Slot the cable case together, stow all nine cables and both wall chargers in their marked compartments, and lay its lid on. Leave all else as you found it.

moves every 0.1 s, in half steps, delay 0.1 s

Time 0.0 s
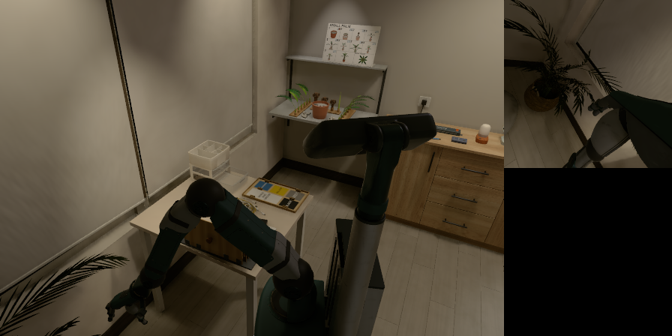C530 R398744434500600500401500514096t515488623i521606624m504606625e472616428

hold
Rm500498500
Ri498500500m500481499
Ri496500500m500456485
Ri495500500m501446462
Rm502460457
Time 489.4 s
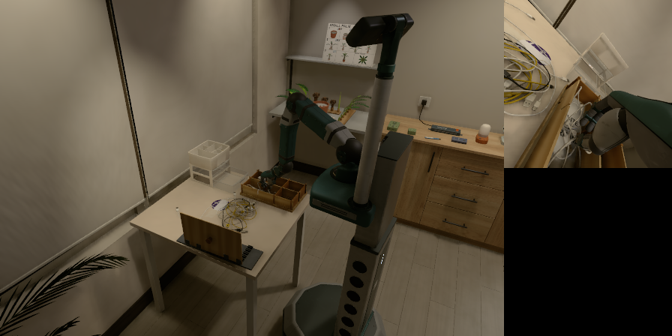C530 R522758659501599516428490569015t516532624i524561625m506562625e553622623

R500408500
R502404501498502499500
R503410506493504496500
R517432531470514485500
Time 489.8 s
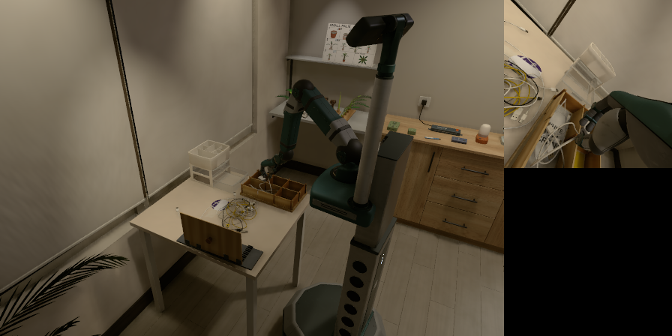C530 R522742659502599515429491569015t516532624i524561625m506562625e557609618

R531458558444528472500
R542478575429538463500
R546490580424540460500
R536494558444530470500
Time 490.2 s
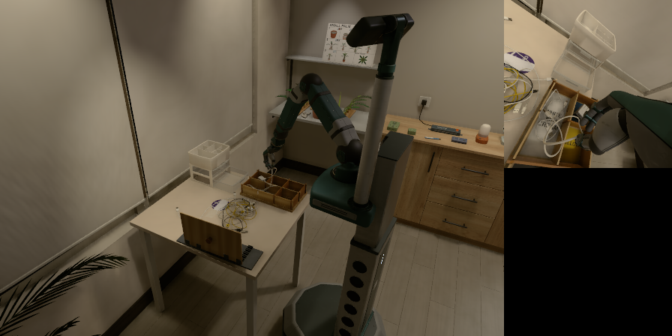C530 R530734671522592468450539577014t516532624i524561625m506562625e565605620

R521496528471514486500
R508500507493504496500
hold
hold
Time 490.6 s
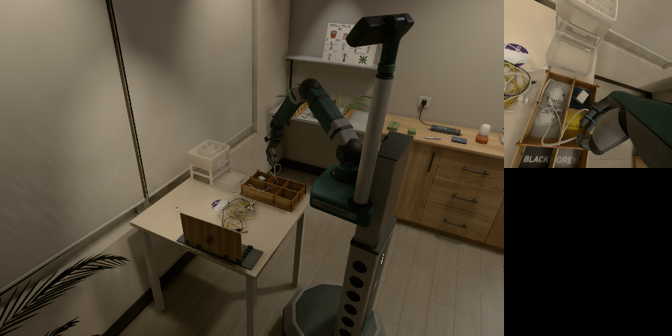C530 R533733674525586455458552575014t516532624i524561625m506562625e566610624

hold
hold
hold
hold
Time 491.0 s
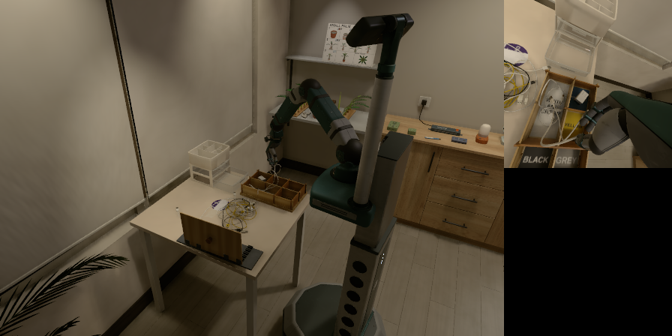C530 R533733674525586455458551575014t516532624i524561625m506562625e566610624

hold
hold
hold
R478504490512492507500t500504500i500496500m500495500
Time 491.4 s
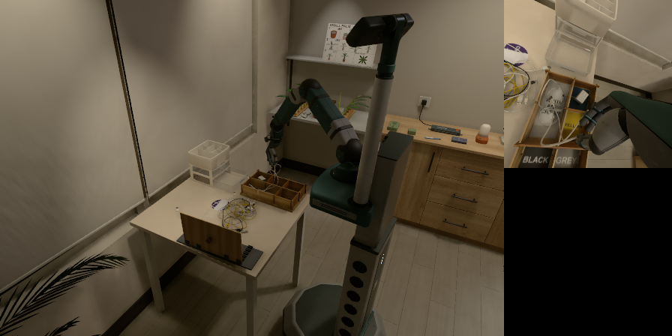C530 R533733674525586455458551575014t516532624i524561625m506562625e566610624

R458508478522482513500
R446508469529478517500t499504500i500495500m500495500
R448510470529480517500t499504500i500495500m500495500
R449516473529482517500t500504500i500495500m500495500
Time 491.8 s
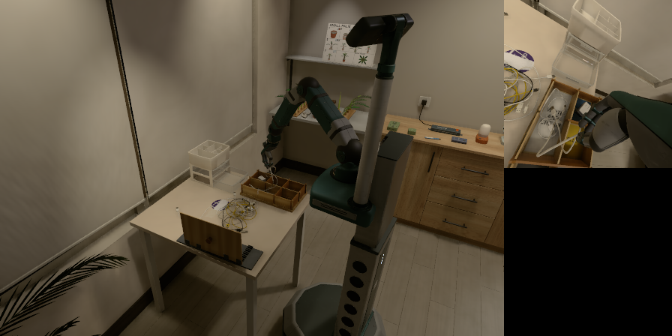C530 R525735670522594472445535576005t515536624i524557625m506556626e563607620

R447522476528484519500t500504500i500495500m500495500
R449536484526490520500t500504500i500495500m500495500
R453548493521494519500t500504500i500494499m500495500
R460558502517500519500t500505500m500496499
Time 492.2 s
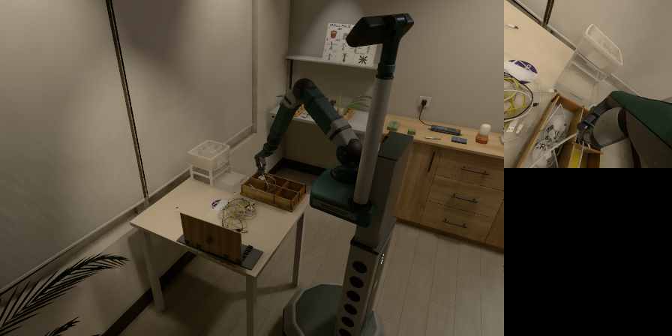C530 R514741667511599492435513575000t515540624i524551626m506550626e558607617

R464562507515502518500t500506500
R470564508513504517500t500507499m500497499
R477562508511502513500t500506498i499496499m500496498
R486560504507502508500t501512495i497493497m499492496
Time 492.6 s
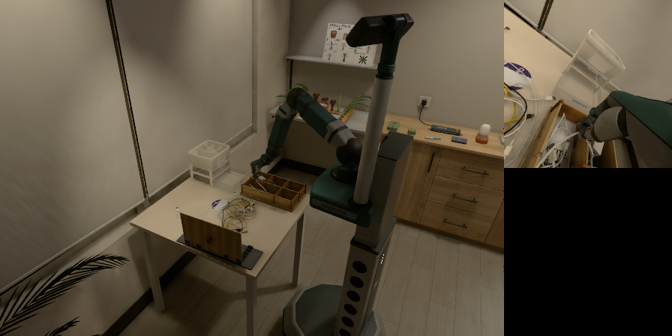C530 R507753669499600502435498576000t515541626i525549625m507550627e552619621

R495558501t502518492i496491496m498490494
R497558501i497492497m498490495
R500556500t502519493
R500556500
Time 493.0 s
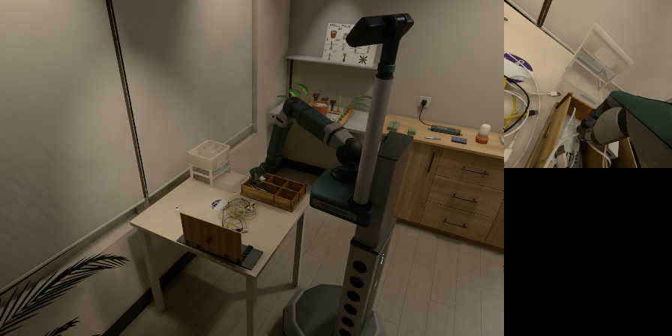C530 R505767670497600504435495576000t514541625i523545624m504547625e548633625

R501552498
R500532500
R500512500
hold
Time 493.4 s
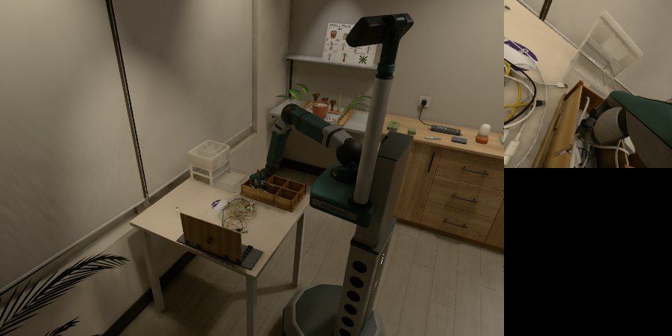C530 R505774670497600504435495576000t513541625i523545624m504547626e547639626

hold
hold
hold
hold
R498498499
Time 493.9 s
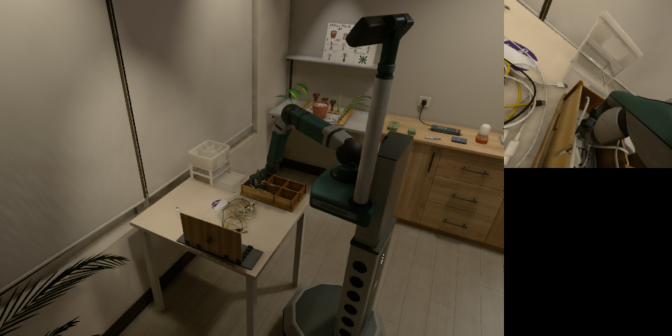C530 R505774669497600504435495576000t513541625i523545624m504547626e547639626

hold
hold
hold
R501500498t503515494i499498499m501494496
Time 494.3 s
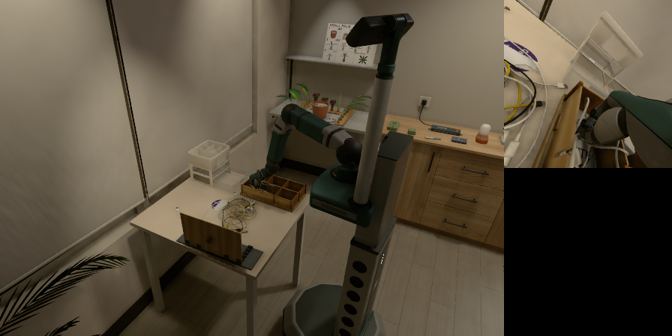C530 R505773669497600504435495576000t513541625i523545624m504547626e547639626

R505500496t502502498i501509502m502506499
R506500494t502486499i501522502m502518500
R506500494t502482500i501525501m501522500
R503500495t501480500i501521499m501520500
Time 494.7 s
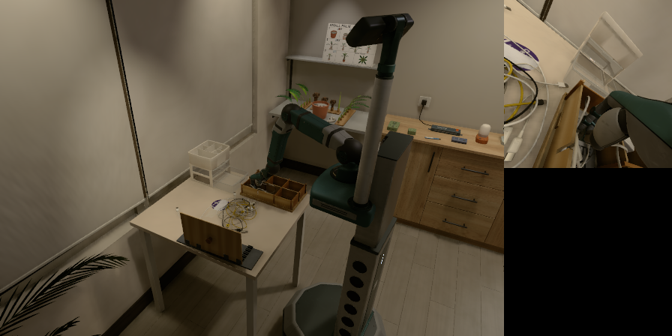C530 R506773668497600504435495576016t515532624i524562626m506563625e547639626

R504498493t500486500i500511499m500510500
R506496494t500490500
R506494494
R505492496t500496500
